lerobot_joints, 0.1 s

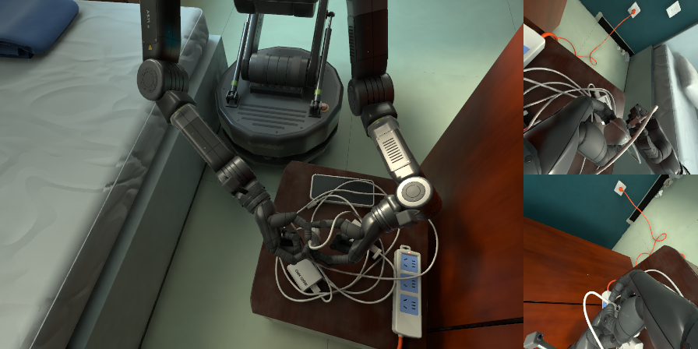R joints 77 -1 -71 54 57 -3 101, 698 221 537, 5 100 4, 90 -3 -43, 0, tips 18 37 106, 19 56 108, 6 45 63, -10 43 56, -22 42 51. L joints 54 13 16 71 61 -82 39, 675 226 493, -1 -98 -22, -80 -13 59, 38, tips 13 -16 124, 25 -67 126, 8 -70 126, -10 -42 56, -22 -42 51. Torso joints 17. Camera 887 205 1147, -47 -18 -87, -22 97 -8
{"right_j1.pos": 77.4, "right_j2.pos": -1.3, "right_j3.pos": -71.4, "right_j4.pos": 54.3, "right_j5.pos": 57.2, "right_j6.pos": -2.5, "right_j7.pos": 100.8, "right_grip.pos": 0, "right_thumb_x.pos": 18.1, "right_thumb_y.pos": 36.8, "right_thumb_z.pos": 106.2, "right_index_x.pos": 18.8, "right_index_y.pos": 56.2, "right_index_z.pos": 108.3, "right_middle_x.pos": 6.4, "right_middle_y.pos": 44.6, "right_middle_z.pos": 63.2, "right_ring_x.pos": -10.1, "right_ring_y.pos": 43.2, "right_ring_z.pos": 56.0, "right_little_x.pos": -22.0, "right_little_y.pos": 41.7, "right_little_z.pos": 50.8, "left_j1.pos": 53.8, "left_j2.pos": 13.1, "left_j3.pos": 16.0, "left_j4.pos": 71.0, "left_j5.pos": 60.8, "left_j6.pos": -82.2, "left_j7.pos": 38.6, "left_grip.pos": 39, "left_thumb_x.pos": 12.9, "left_thumb_y.pos": -15.6, "left_thumb_z.pos": 124.4, "left_index_x.pos": 25.2, "left_index_y.pos": -67.3, "left_index_z.pos": 126.0, "left_middle_x.pos": 8.4, "left_middle_y.pos": -69.6, "left_middle_z.pos": 125.7, "left_ring_x.pos": -9.9, "left_ring_y.pos": -42.1, "left_ring_z.pos": 56.0, "left_little_x.pos": -21.8, "left_little_y.pos": -42.2, "left_little_z.pos": 50.9, "t1.pos": 17.4}

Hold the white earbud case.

{"right_j1.pos": 77.3, "right_j2.pos": -1.3, "right_j3.pos": -71.4, "right_j4.pos": 54.3, "right_j5.pos": 57.3, "right_j6.pos": -2.4, "right_j7.pos": 100.8, "right_grip.pos": 0, "right_thumb_x.pos": 19.0, "right_thumb_y.pos": 52.7, "right_thumb_z.pos": 96.3, "right_index_x.pos": 21.8, "right_index_y.pos": 40.1, "right_index_z.pos": 97.2, "right_middle_x.pos": 6.4, "right_middle_y.pos": 44.7, "right_middle_z.pos": 63.1, "right_ring_x.pos": -10.2, "right_ring_y.pos": 43.1, "right_ring_z.pos": 55.9, "right_little_x.pos": -21.4, "right_little_y.pos": 41.7, "right_little_z.pos": 51.1, "left_j1.pos": 53.8, "left_j2.pos": 13.1, "left_j3.pos": 16.0, "left_j4.pos": 71.1, "left_j5.pos": 60.8, "left_j6.pos": -82.2, "left_j7.pos": 38.6, "left_grip.pos": 24, "left_thumb_x.pos": 18.5, "left_thumb_y.pos": -58.6, "left_thumb_z.pos": 110.4, "left_index_x.pos": 21.4, "left_index_y.pos": -45.7, "left_index_z.pos": 118.7, "left_middle_x.pos": 5.9, "left_middle_y.pos": -48.1, "left_middle_z.pos": 116.7, "left_ring_x.pos": -10.4, "left_ring_y.pos": -41.6, "left_ring_z.pos": 56.7, "left_little_x.pos": -21.3, "left_little_y.pos": -41.9, "left_little_z.pos": 51.1, "t1.pos": 17.5}
